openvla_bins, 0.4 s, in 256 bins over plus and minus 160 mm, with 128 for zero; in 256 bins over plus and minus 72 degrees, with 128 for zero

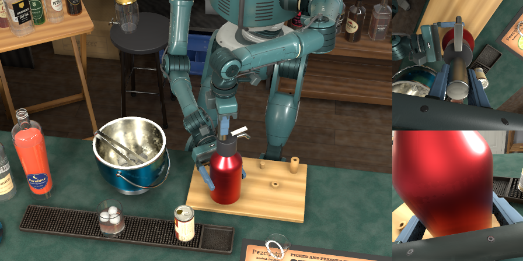R 88 140 1837, 43 79 -44, -90 31 -31, 90. L 70 -13 1693, 0 71 70, 17 69 -70, 28. Base. Camera 1467, -1 -72 -70

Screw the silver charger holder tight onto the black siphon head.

128 128 128 128 128 128 195 128 130 129 128 128 128 0 128 128 128
